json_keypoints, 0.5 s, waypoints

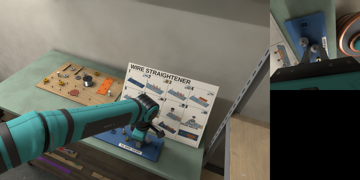R 424 -414 38, 0 0 -100, -93 37 0, 27. Camera -41 -347 763, 74 -4 -67, 1 -100 7
{"arm": {"points": [424.2, -413.8, 157.5, 446.0, -422.4, 37.5, 402.4, -405.1, 37.5]}}

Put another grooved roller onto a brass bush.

{"arm": {"points": [428.0, -410.1, 180.7, 456.8, -421.5, 60.7, 399.5, -398.4, 60.7]}}
